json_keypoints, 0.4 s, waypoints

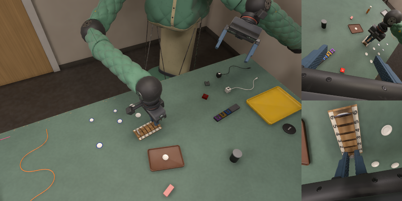R 848 242 39, -11 7 -99, -50 -87 0, 14. L 579 442 266, 81 -14 -57, -1 -98 22, 110. Camera 1319 444 766, -59 -28 -76, -42 91 0
{"right": {"points": [861.1, 234.1, 158.0, 856.3, 256.9, 39.0, 839.4, 227.5, 38.9]}, "left": {"points": [481.6, 458.5, 334.3, 577.7, 378.4, 279.9, 579.6, 505.3, 251.8]}}

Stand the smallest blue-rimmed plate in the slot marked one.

{"right": {"points": [847.7, 241.0, 156.6, 854.6, 256.2, 36.8, 840.0, 228.9, 36.5]}, "left": {"points": [481.3, 458.5, 334.3, 577.5, 378.4, 279.9, 579.5, 505.3, 251.9]}}
